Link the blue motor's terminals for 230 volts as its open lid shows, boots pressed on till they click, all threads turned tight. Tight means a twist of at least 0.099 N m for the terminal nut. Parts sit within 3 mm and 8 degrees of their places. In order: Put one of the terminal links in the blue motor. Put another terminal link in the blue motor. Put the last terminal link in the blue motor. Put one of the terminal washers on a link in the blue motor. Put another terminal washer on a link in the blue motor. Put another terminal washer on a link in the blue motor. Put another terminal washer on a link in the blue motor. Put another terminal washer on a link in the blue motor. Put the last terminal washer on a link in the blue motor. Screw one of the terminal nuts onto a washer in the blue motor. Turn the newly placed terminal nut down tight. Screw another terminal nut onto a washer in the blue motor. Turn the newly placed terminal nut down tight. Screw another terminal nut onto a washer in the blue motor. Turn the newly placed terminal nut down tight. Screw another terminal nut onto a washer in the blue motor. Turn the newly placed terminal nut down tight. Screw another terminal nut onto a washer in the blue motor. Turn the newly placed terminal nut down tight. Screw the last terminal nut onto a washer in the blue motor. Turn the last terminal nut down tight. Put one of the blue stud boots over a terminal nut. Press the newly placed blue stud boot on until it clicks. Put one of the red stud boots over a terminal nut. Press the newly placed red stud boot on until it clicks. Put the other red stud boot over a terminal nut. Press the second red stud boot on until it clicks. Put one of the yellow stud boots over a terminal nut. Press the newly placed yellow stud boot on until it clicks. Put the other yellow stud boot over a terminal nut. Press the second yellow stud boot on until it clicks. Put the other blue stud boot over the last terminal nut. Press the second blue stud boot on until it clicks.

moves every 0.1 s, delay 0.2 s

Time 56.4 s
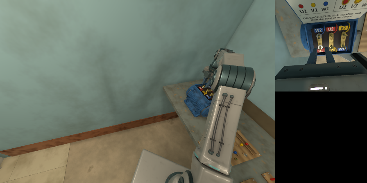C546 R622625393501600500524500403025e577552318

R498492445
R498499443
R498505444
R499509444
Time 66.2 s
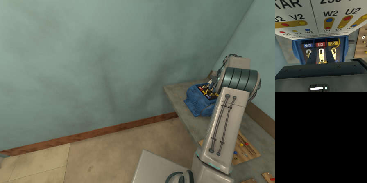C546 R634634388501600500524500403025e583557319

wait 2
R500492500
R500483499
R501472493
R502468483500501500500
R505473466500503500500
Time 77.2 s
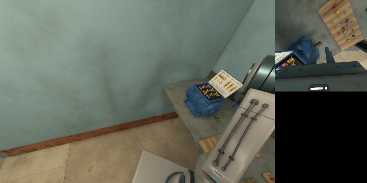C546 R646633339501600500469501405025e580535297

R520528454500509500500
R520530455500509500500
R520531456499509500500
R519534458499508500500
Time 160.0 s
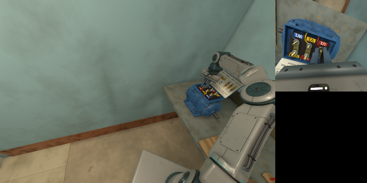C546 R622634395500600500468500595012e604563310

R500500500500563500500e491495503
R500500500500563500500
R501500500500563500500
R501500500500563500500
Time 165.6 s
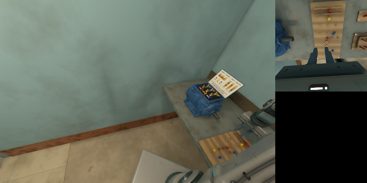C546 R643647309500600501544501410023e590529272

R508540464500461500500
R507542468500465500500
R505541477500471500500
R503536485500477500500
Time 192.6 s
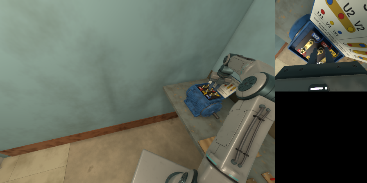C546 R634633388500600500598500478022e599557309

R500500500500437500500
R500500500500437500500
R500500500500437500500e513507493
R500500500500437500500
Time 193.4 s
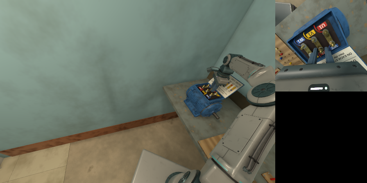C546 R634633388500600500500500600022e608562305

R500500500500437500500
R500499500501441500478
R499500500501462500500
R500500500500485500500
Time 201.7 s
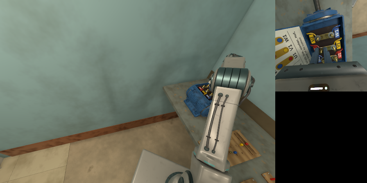C546 R634634388500600500400500491014e579558322

hold
hold
R501500500500505500500
R501500500500509500500
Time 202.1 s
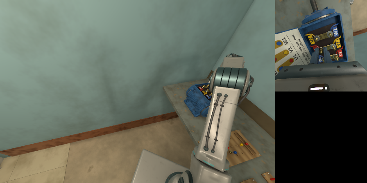C546 R634634388501600500400501499014e579558322

R501500500500511500500
R501500500500510500500
R501500500500507500500
hold
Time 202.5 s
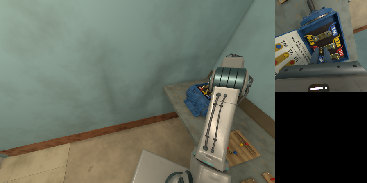C546 R634634388500600500401500510014e578558322

hold
R501500500500506499500
R501500500500511499500
R501500500500513500500
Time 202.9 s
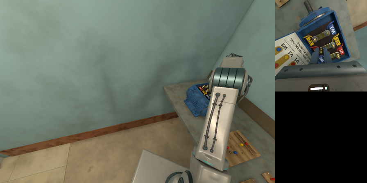C546 R634634388500600500401500515014e578558322

R501500500500513500500
R501500500500509500500
hold
hold
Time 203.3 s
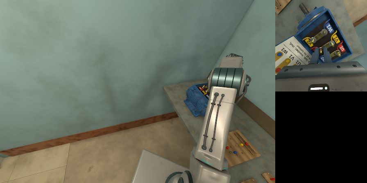C546 R634634388500600500405500532014e577559323

R501501499500500499510
R501501499500500499508
R500500500
hold
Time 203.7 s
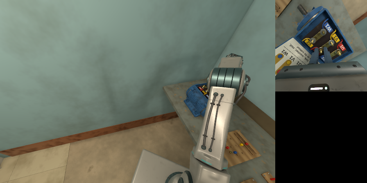C546 R634634388501600500406501533024e577558323

R500500500500497500500
R500500500500480500500
R500500500500463500500
R500500500500453501500
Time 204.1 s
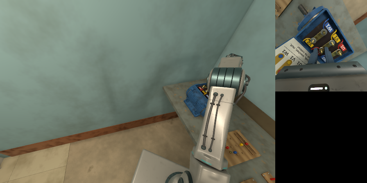C546 R634634388501600500403501523022e577558323

R500500500500451501500
R500499500500451500500
R500499500500454500478
R500500500500470500500
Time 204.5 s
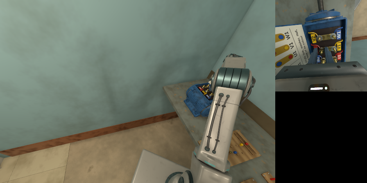C546 R634634388500600500406500465022e581557320

R501501500500488500500
hold
R500501500500501500500
R500501500500508500500
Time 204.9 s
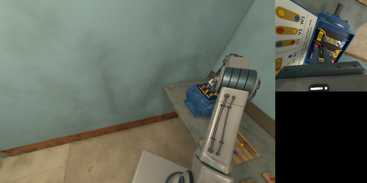C546 R634634388500600500424500435014e582557319

R500501500500514500500
R500501500500518500500
R500500500500518500500
R500500500500518500500
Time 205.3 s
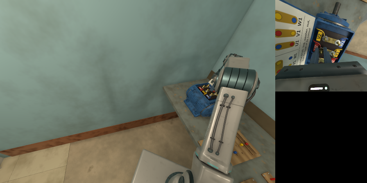C546 R634634388500600500416500445013e581557320

R501500500500519500500
R501500500500520500500
R501500500500518500500
R500500500500493500500
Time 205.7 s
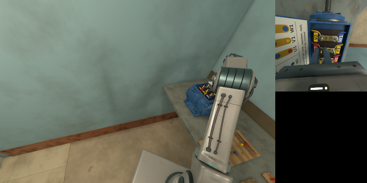C546 R634634388500600500405500469013e580557321

hold
hold
hold
hold
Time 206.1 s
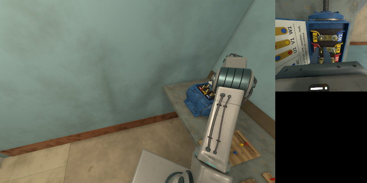C546 R634634388500600500406500466013e580557321

R501500500500505500500
R501499500500509499500
R501499500500508499500
hold
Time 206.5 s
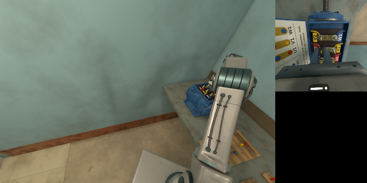C546 R634634388500600500404500471013e580557321

hold
R501499500500501500510
R501499500500501500509
hold
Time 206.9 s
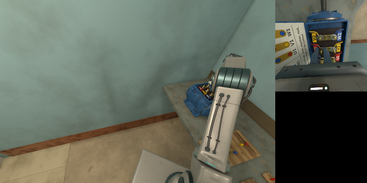C546 R634634388501600500404501474014e580557321

hold
hold
hold
R500493500
R500485498500499500500
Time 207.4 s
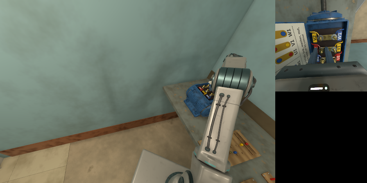C546 R634634388501600500403501474022e580557321

R500475491500496500500
R499472481500492500500
R498477465500489500500
R498487452500487500500
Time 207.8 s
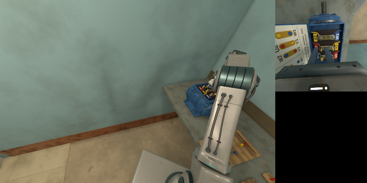C546 R634625384501600500405501469022e579552317

R498497444500486500500
R498505444500484500500
R497513445499483500500
R497517446499482501500
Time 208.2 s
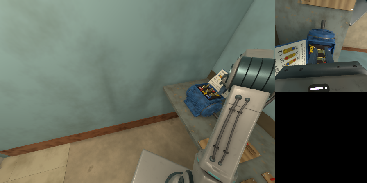C546 R633624360501600501415501448022e575537303

R497521447499481501500
R498525449500480500500
R498528451500480500500
R498530453499480500500
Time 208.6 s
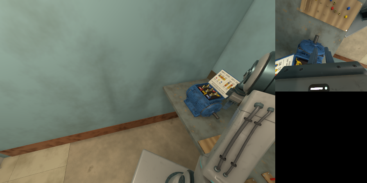C546 R632632341500600501429501429022e574530292

R498533454499480500500
R498536456500480500500
R498538458500480501500
R499540461500481501500
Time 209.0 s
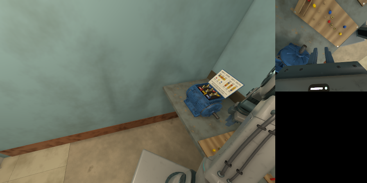C546 R632645322501600500452501412022e577528286

R499543465500482500500
R498544469500483500500
R498542476500485500500
R499537484500487500500
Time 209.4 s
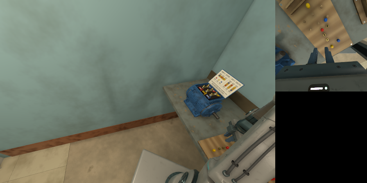C546 R631663308500600500477500403022e587532284

R500527492500488500500
R499518496500490500500
R500509499500494500500
hold
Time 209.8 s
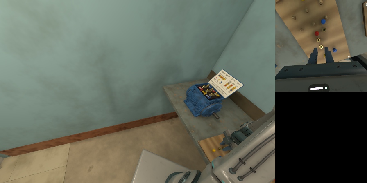C546 R631675303500600500494500400022e596538285

hold
hold
R499504500
R499509501
R499512501
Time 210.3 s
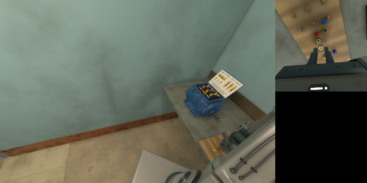C546 R631676303500600500496500400022e598538286

R500512501
R500509500
R500507500
hold
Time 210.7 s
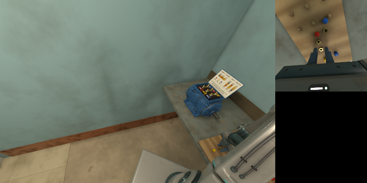C546 R631681303500600500496500400022e601541288

hold
hold
R500500500500500499478
hold
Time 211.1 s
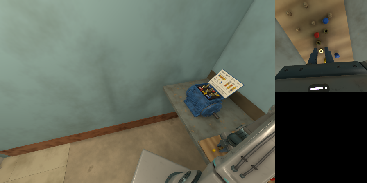C546 R631682303500600500496500400022e601542288

hold
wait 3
R500495500
R500488501
R499480504
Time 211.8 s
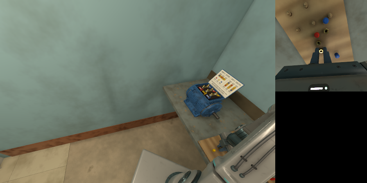C546 R631682303501600500496500400012e600542288

R499473509500498500500
R499467515499486501500
R499462520499472501500
R499462525500462500500
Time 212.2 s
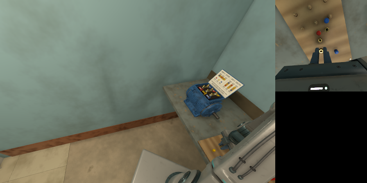C546 R631673306501600500498500400012e593536286

R498462528501457500500
R498464530500453500500
R498465531500451500500
R498467533500448500500
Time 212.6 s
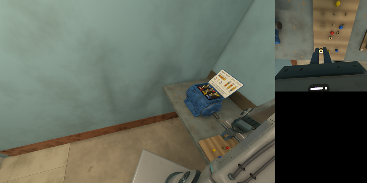C546 R630657316500600500551500414012e587530280

R498468534500445500500
R498470535500443501500e505500494
R497471536500442501500
R498472537500440500500
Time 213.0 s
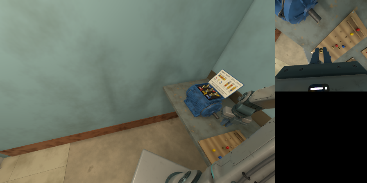C546 R629643330501600500596499473012e586528278

R497472538501439500500
R497474539500439500500
R497476540500440500500
R497478542500440500500
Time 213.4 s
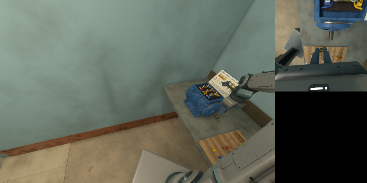C546 R628631345500600500584500555012e590531279

R497480543501440500500
R497484544501442500500
R497488544500444500500
R496495544500446500500
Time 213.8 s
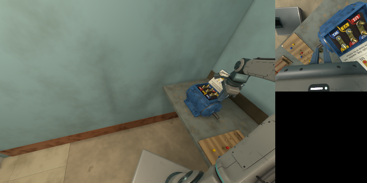C546 R626622362501600500514500599012e597538286

R497502541500448500500
R497509533500451500500
R498513524500455500500
R499513515501459500500
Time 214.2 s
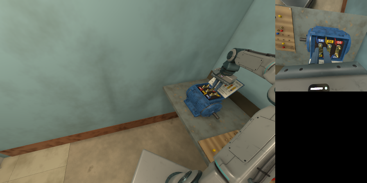C546 R625621380501600500442501581012e603549297

R499511509501464500500
R500506504500478500500
R500502501500492500500
hold
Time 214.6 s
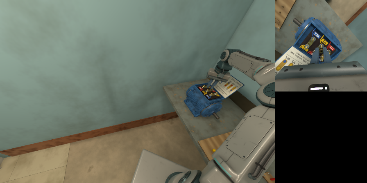C546 R624626385501600500408501539012e606555300

hold
hold
R500501499
hold
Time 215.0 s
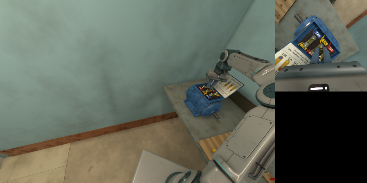C546 R624626385501600500407501536012e606555300

R500503499
R500504499
R500505499e504503499
R500505500
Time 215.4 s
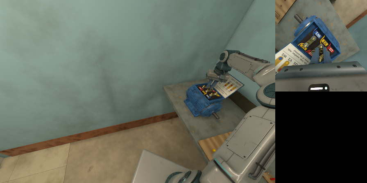C546 R624627385501600500407501537012e606555300

R500505500
R500505500
R500505500
R500505500
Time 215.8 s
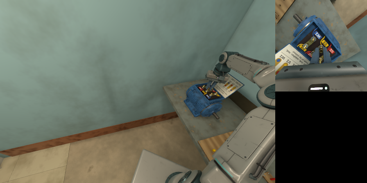C546 R624629385501600500407501536012e607556300

R500505500
R500505500
R500505500
R500505500
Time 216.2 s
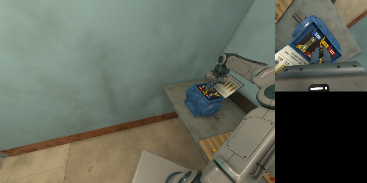C546 R624631385501600500407501537012e608557300

hold
hold
R500500499500523500500
R500500499500547500500
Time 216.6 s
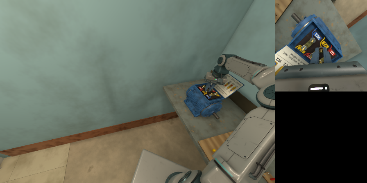C546 R624632385501600500407501537012e608557300

R500500499500559500500
R500500500500561500500
R500500500500561500500
R500500500500561500500
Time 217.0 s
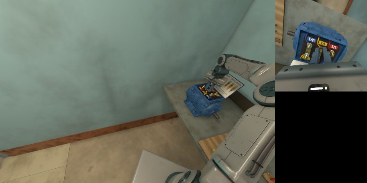C546 R624632385500600500456500590012e603554302

R500500499500560500500
R500500499500560500500
R500500499499560500500
R500500499499560500500e490497506
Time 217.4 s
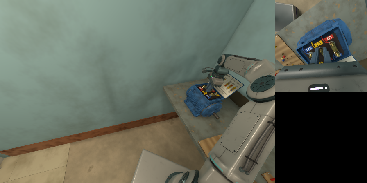C546 R624632385501600501539499592012e597551304

R500500499500560500500
R500500499500561500500
R500501499499561500500
R500501499499560500500
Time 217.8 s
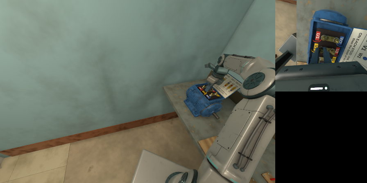C546 R624633385501600501598499520012e593550306

R500501499500560500500
R500501499500560500500
R500501499500560500500
R500501499500560500500
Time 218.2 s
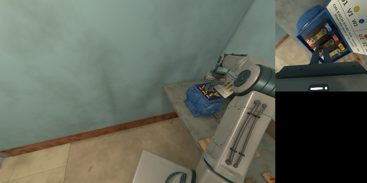C546 R624633386501600501586500449012e587549309

R500501499500561500500
R500501499500561500500
R500501499500560500500
R500501499500560500500
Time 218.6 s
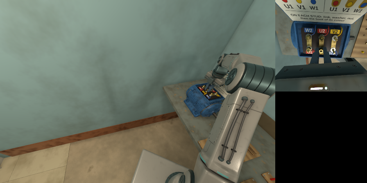C546 R624633385501600501517500401012e582549312

R500501499500560500500
R500501499500560500500
R500501499500560500500
R500501499500561500500e491503505
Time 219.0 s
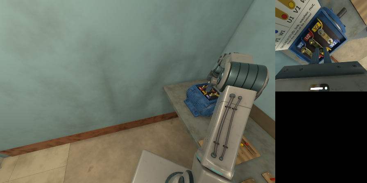C546 R624633385501600500437501422012e577549315

R500501499500561500500
R500501499500560500500
R500501499500560500500
R500501499500556499500
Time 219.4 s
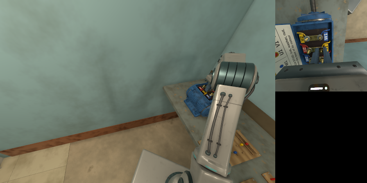C546 R624632385500600501400500497012e573550318

R501501499500537499500
hold
hold
hold
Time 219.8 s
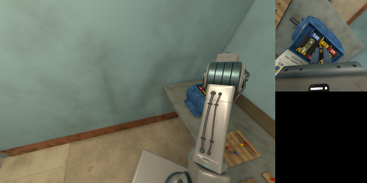C546 R624632385501600501413500549012e569551320

R501501499499500500510
hold
hold
hold
R499499500500486500500
